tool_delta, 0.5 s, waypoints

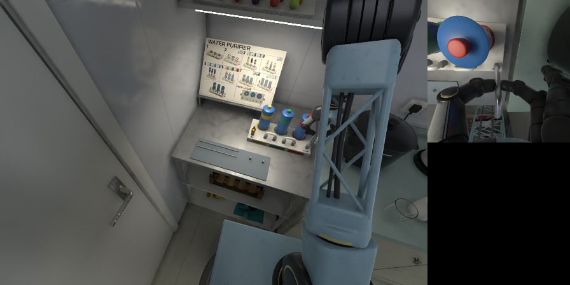R 483 727 575, 4 100 -7, 95 -6 -32, 5, tips 0 -17 157, 30 95 176, 0 12 160, -30 103 173. Base. Camera 1673, 0 81 59, 100 0 0

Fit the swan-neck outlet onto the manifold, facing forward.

R501499506500500500495t500517489i500500500m500472480r500505497 B501500500
